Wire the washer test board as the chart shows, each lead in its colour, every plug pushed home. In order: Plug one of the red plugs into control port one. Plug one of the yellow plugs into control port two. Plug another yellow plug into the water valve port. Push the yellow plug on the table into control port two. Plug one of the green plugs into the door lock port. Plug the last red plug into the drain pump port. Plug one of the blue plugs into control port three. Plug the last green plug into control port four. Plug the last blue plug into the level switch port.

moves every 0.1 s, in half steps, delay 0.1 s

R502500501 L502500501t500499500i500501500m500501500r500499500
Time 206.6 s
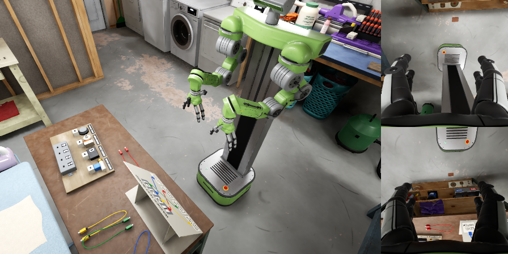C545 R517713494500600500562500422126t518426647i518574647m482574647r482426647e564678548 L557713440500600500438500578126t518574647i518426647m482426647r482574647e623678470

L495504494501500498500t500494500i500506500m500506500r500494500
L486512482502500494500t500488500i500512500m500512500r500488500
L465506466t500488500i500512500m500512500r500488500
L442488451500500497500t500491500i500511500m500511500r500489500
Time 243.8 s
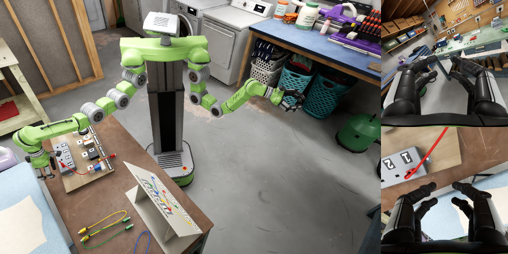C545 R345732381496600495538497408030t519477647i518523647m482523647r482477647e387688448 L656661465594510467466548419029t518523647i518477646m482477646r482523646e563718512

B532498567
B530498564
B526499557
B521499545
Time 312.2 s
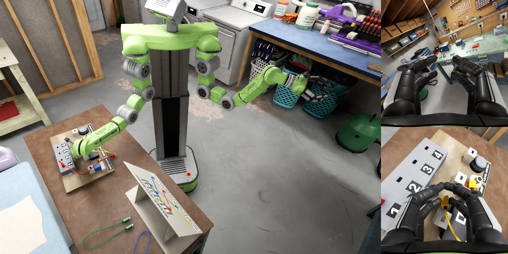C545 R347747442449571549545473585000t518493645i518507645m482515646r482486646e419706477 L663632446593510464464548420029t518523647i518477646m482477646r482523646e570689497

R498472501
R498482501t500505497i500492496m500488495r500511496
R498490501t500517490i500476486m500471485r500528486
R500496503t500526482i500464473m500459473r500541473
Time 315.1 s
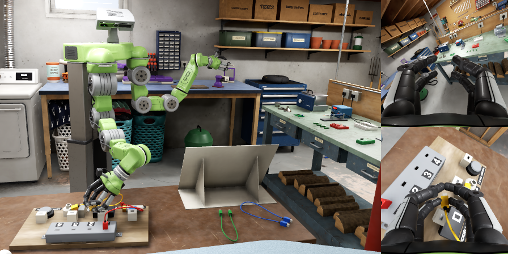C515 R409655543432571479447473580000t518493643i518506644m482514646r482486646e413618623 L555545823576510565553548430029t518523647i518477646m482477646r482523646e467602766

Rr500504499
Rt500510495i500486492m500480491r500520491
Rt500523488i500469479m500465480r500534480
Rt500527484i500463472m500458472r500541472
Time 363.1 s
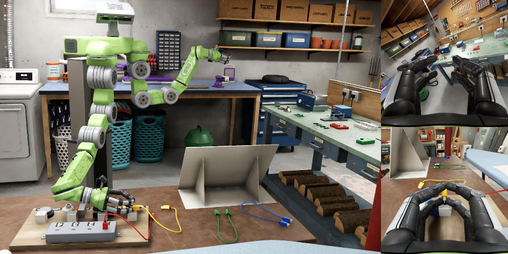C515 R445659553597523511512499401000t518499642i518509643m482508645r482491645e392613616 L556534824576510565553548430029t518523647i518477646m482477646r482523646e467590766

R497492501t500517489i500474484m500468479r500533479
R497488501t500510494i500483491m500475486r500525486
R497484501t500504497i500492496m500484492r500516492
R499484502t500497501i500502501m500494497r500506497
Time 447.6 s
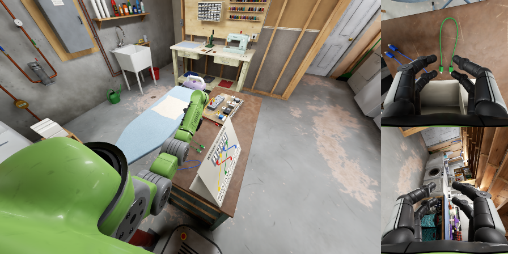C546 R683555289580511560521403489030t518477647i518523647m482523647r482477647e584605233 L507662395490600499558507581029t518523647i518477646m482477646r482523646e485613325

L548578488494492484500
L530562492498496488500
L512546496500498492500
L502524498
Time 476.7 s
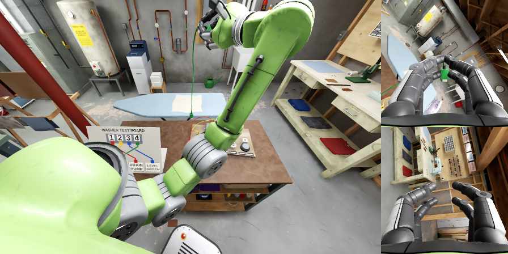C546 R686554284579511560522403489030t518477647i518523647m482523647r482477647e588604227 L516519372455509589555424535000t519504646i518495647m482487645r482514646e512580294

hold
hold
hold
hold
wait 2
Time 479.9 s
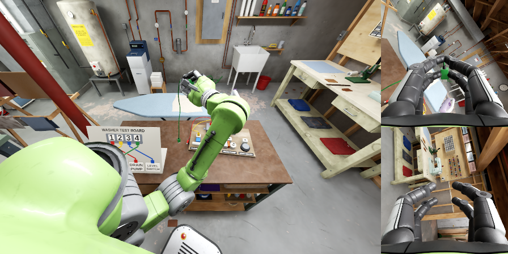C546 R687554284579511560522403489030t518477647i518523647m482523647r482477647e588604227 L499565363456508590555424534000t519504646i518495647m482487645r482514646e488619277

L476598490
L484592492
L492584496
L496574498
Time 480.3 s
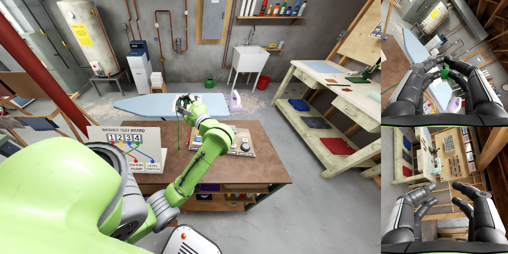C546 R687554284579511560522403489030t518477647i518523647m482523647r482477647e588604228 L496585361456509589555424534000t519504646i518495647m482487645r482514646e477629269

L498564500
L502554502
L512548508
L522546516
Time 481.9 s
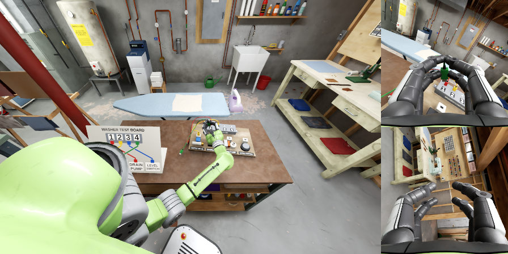C545 R678551284580511559522403489030t518477647i518523647m482523647r482477647e579600228 L525637387482497598593467516000t519504646i518495647m482487645r482514646e475636278

L542578528494522532500
L536574526494520532500
L530568522496518530500
L524564518496518526500
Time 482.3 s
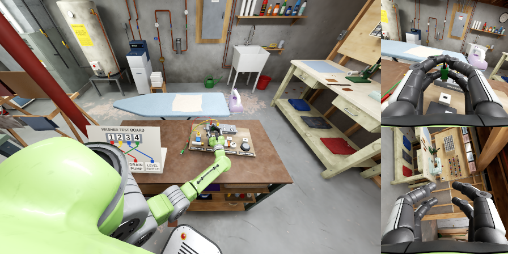C545 R678551284580511559521403489030t518477647i518523647m482523647r482477647e579600228 L534654393496498600599490504000t519504646i518495647m482487645r482514646e479637282

L518556512496516522500
L510548508498512518500
L504538504498508512500
L500528500498504508500
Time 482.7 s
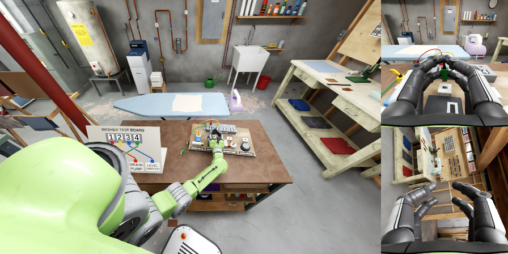C545 R678551284580511559521403489030t518477647i518523647m482523647r482477647e579600228 L537665396505500600600504495000t519504646i518495647m482487645r482514646e480638284

hold
L496498500
hold
hold
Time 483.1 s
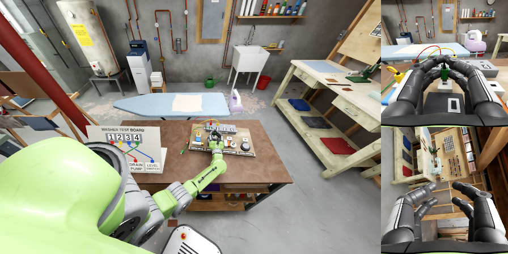C545 R678551284580511559521403489030t518477647i518523647m482523647r482477647e579600228 L537666396506500600600505494000t519504646i518495647m482487645r482514646e480638284

L498500498
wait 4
L498498500
hold
hold
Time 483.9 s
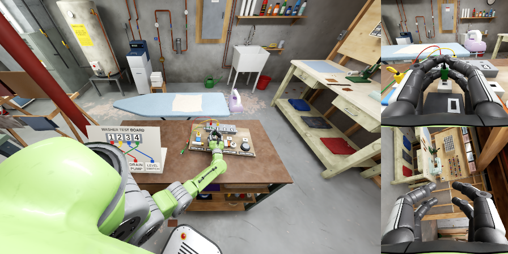C545 R678551284580511559521403489030t518477647i518523647m482523647r482477647e579600228 L537666396506500600600505494000t519504646i518495647m482487645r482514646e481638285

L498498498
hold
hold
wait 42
L496504498502508496500
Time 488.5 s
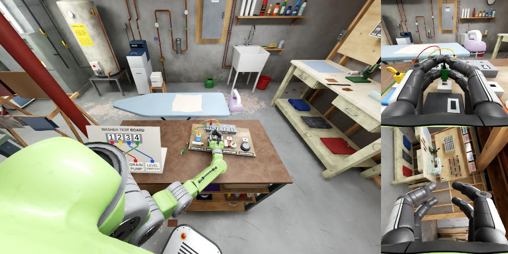C545 R678551284580511559521403489030t518477647i518523647m482523647r482477647e579600228 L538666396506500600600505494000t519504646i518495647m482487645r482514646e481638285

L494508498504516494500
hold
L496500500502504500500
hold
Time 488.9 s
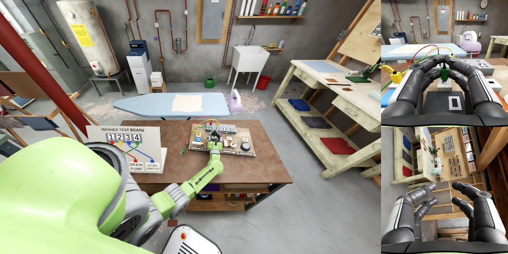C545 R678550284580511559521403489030t518477647i518523647m482523647r482477647e579600228 L537667395513498599599503487000t519504646i518495647m482487645r482514646e478639283

hold
hold
hold
hold
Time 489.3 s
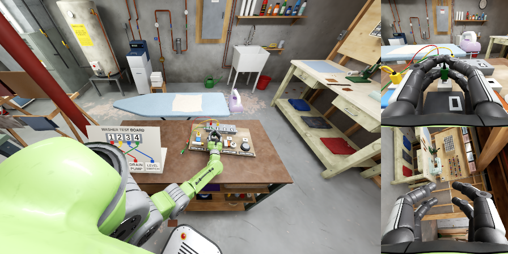C545 R678551284580511559521403489030t518477647i518523647m482523647r482477647e579600228 L537667396513498599599504487000t519504646i518495647m482487645r482514646e478639283

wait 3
L498498498
hold
L498500498
L498502498500498498500
L498506498
L498508500
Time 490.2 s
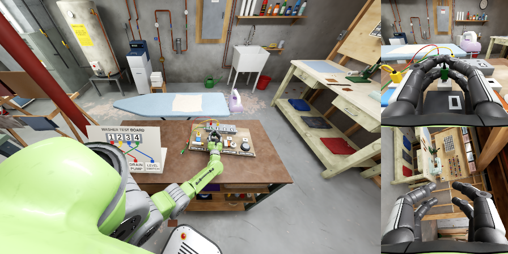C545 R678551284580511559521403489030t518477647i518523647m482523647r482477647e579600228 L537668395512498599599503488000t519504646i518495647m482487645r482514646e478639284

L498510500
L498514498
L498520498
L496526500
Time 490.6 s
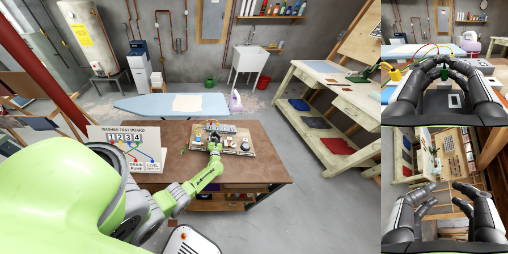C546 R683553285580511559521403488030t518477647i518523647m482523647r482477647e584603230 L543672397512497599599503488000t519504646i518495647m482487645r482513646e485641287

L496528500
L496534498
L496528500
hold
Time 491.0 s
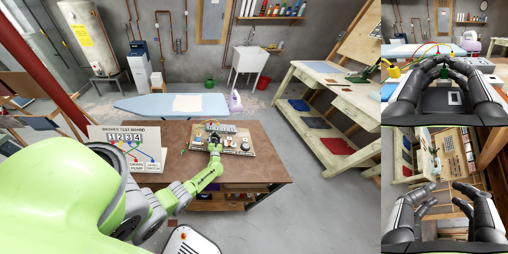C546 R683553286580510559521403488030t518477647i518523647m482523647r482477647e585603231 L543673398512496599599502488000t519504646i518495647m482487645r482513646e486641289

L496522500496500502500
L496516500
L496510500
L496502500
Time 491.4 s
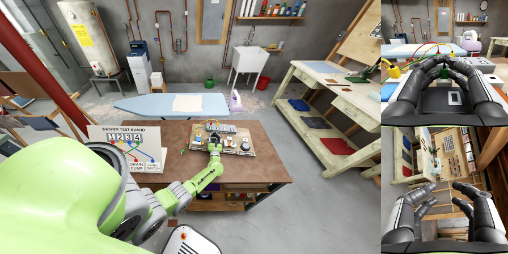C546 R684553286580511559521403488030t518477647i518523647m482523647r482477647e585603231 L543673398512497599599503489000t519504646i518495647m482487645r482513646e486641288

L496500500
hold
hold
hold
hold
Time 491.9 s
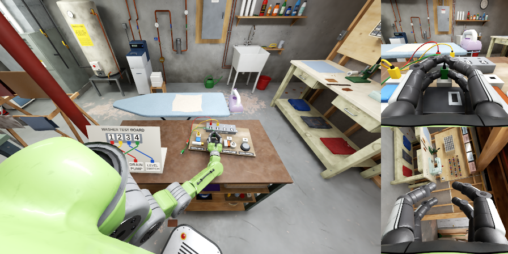C545 R678550284580511559521403489030t518477647i518523647m482523647r482477647e579600229 L537671395512498599599503488000t519504646i518495647m482487645r482513646e479639285

Lt500475483i500538472m500536478r500463477
Lt500492493i500517488m500519491r500481490
Lt500511500i500492499m500498500r500501499
Lt500517500i500483500m500491501r500508500
Lt500515501i500481501m500490501r500509500
Lt500509501i500487501m500491501r500508500
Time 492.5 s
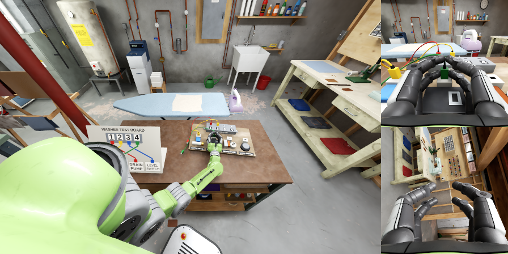C545 R678551284580511559521403489030t518477647i518523647m482523647r482477647e579600229 L537671396512498599599503488013t519516646i518487646m482483646r482517646e480639285

Li500495501m500497501r500503501
Lt500502501i500498501m500499501r500501501
L496496484t500507500i500493500m500494500r500506500
L494492460t500512500i500488500m500489500r500511500
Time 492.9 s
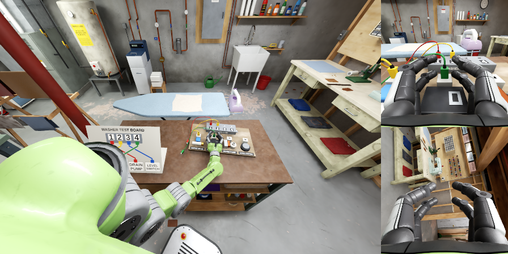C545 R678551284580511559521403489030t518477647i518523647m482523647r482477647e579600228 L537671395512498599599503488029t519522647i518477647m482477647r482523647e479640283

L488482436500496498500t500513500i500487500m500488500r500512500
L482472418498492494500i500491500m500491500r500509500
L474450428494478486500t500504500
L464422458486460476500
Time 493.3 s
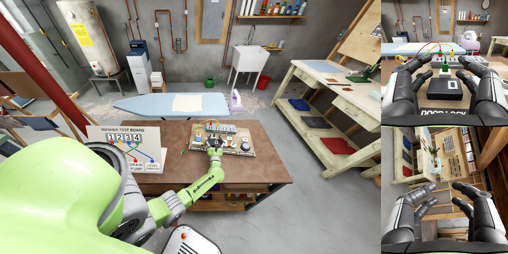C545 R678551284580511559521403489030t518477647i518523647m482523647r482477647e579600228 L534667380507500600600500493054t519535647i518465647m482465647r482535647e471641273

L460416490478448470500
L456426508474446466500t500499500i500501500m500501500r500499500
L452436520472448464500t500495500i500505500m500505500r500495500
L444448526470450464500
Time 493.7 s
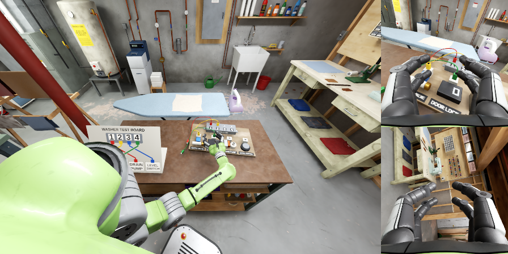C546 R684553286580511559522403489030t518477647i518523647m482523647r482477647e584603230 L529652381470522593591477535054t519535647i518465647m482465647r482535647e484637279

L436460528468452464500t500495500i500505500m500505500r500495500
L430472530464454462500t500496499i500506499m500506499r500494499
L428486532464458458500t500487497i500519495m500520495r500481495
L426500532464462456500t500496499i500505499m500506499r500495499
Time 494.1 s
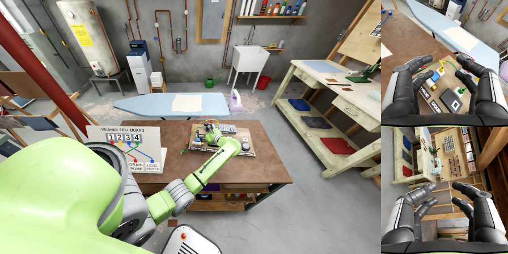C546 R684552285580511560521403489030t518477647i518523647m482523647r482477647e585602229 L516646385454550573569468565042t519529646i518471646m482471646r482529646e489627289

L424516532462468454500t500502501i500497501m500497501r500503501
L426530530462472450500
L428548528464476446500
L432566526466482444500
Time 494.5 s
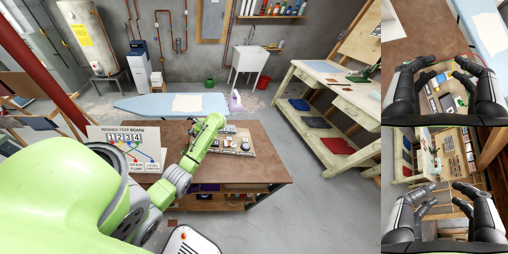C545 R678551284580511559521403489030t518477647i518523647m482523647r482477647e579600228 L496651390464582545540470587040t519528646i518472646m482473647r482528646e478621300

L442578520470488448500
L454582516478492454500
L470574510486496466500
L484558504494498482500
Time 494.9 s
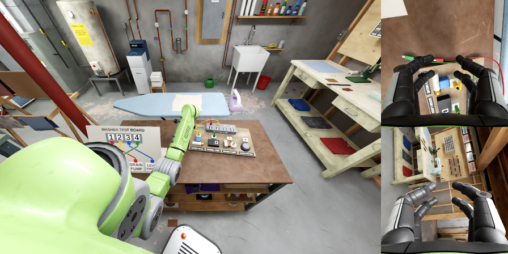C545 R678550284580511559521403489030t518477647i518523647m482523647r482477647e579600228 L485670394497597523522478595042t519529647i518471646m482471647r482529646e468624306

L494534500498500492500
L500514496
hold
L498500498
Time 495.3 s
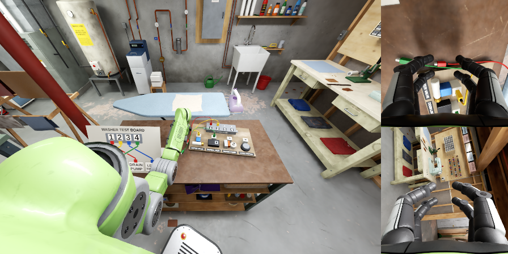C545 R678550284580511559521403489030t518477647i518523647m482523647r482477647e579600228 L485675394500598522521479595042t519529647i518471646m482471647r482529646e467625306

Lm500499500
L498504500t500502500i500498500m500497500r500502500
L498514500502504500500
L500524498502506500500i500498500m500498500r500502500
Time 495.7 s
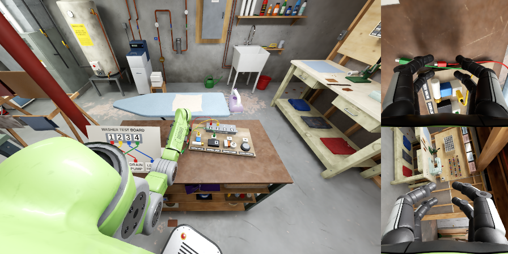C545 R678550284580511559521403489030t518477647i518523647m482523647r482477647e579600228 L485675395500598522522478595043t519530647i518470646m482470647r482529646e467626306

L500532498500508500500
L500534500500508500500
L498536498500506500500
L498530498
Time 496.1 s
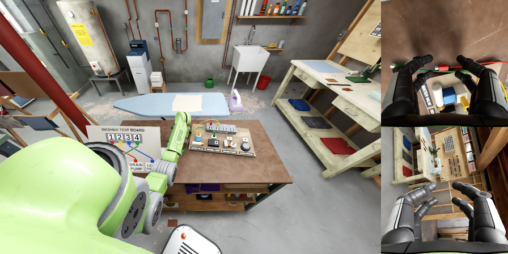C545 R678550284580511559521403489030t518477647i518523647m482523647r482477647e579600228 L485684395501598522527479594046t519531647i518469646m482469647r482531646e467628306

L498522498
L498512498502500500500
L498504498
hold
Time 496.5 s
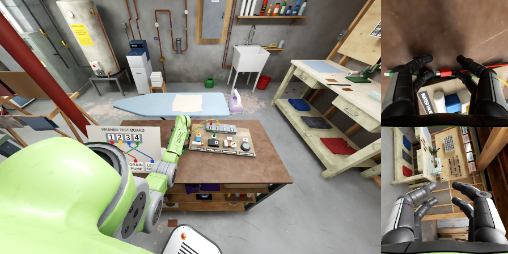C545 R678550284580511559521403489030t518477647i518523647m482523647r482477647e579600228 L485687395501597523528478594046t519531647i518469646m482469646r482531646e467629305

Lt500499500m500500501
Lt500495500i500505500m500505500r500495500
hold
Lt500495500
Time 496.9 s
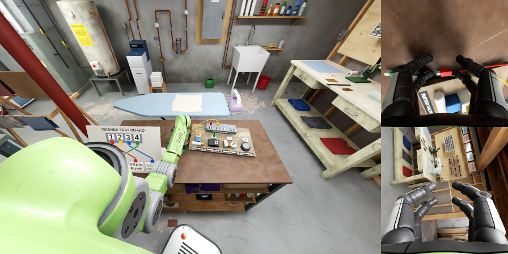C545 R678551284580511559521403489030t518477647i518523647m482523647r482477647e579600228 L485687395501597522528478594039t519527647i518472646m482472646r482528646e467629306

Lt500495500i500505500m500505500r500495500
Lt500496499i500505499m500505499r500495499
Lt500486496i500520494m500520494r500480494
Lt500477490i500533485m500533485r500467485
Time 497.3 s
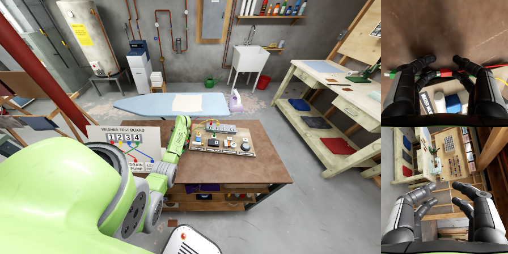C545 R678550284580511559521403489030t518477647i518523647m482523647r482477647e579600228 L485687395501597523528478594025t519520645i518480645m482476646r482524646e467629305

Lt500479491i500530486m500534485r500466485
L494498500t500510504i500487505m500500501r500499501
L484500502r500500501
L474504502
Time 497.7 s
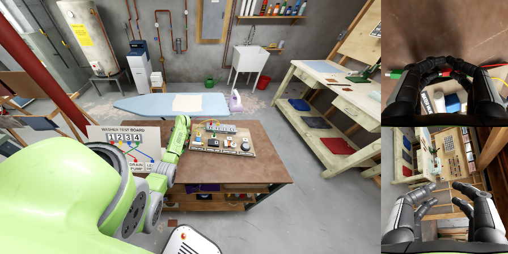C545 R678551284580511559521403489030t518477647i518523647m482523647r482477647e579600228 L484686395501597523528477593014t519517645i518487644m482478646r482520645e466629306

L466506504m500498501r500503502
L464506506t500502500m500499500r500503502
L464502506
L468498504r500499500
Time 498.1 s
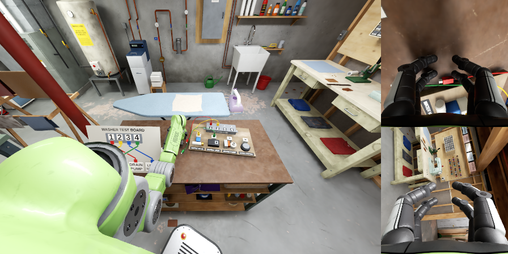C545 R678550284580511559521403489030t518477647i518523647m482523647r482477647e579600228 L476687397501597523528478594028t519522646i518478646m482478647r482524648e464629306

L472498502i500499500r500499499
L482498500t500506500i500494500m500494500r500504499
L492498500
Li500495500
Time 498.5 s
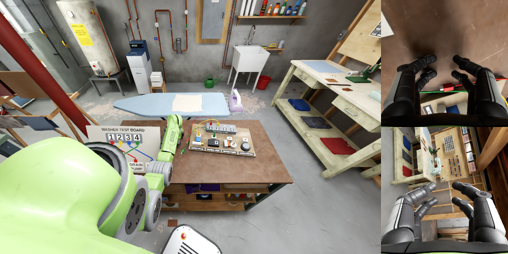C545 R678550284580511559521403489030t518477647i518523647m482523647r482477647e579600228 L473687397501597523528478594038t519527646i518474646m482473646r482527647e462629306

hold
L498494498m500498500
L498486498m500498500
L500474498
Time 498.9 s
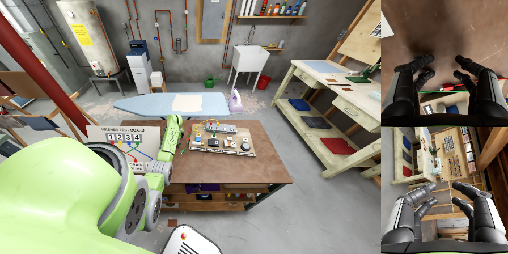C545 R678550284580511559521403489030t518477647i518523647m482523647r482477647e579600228 L472685397501597523528478594040t519528646i518472646m482471646r482528647e462628306

L500460498
L500450498m500501500
L498452498
L498462498
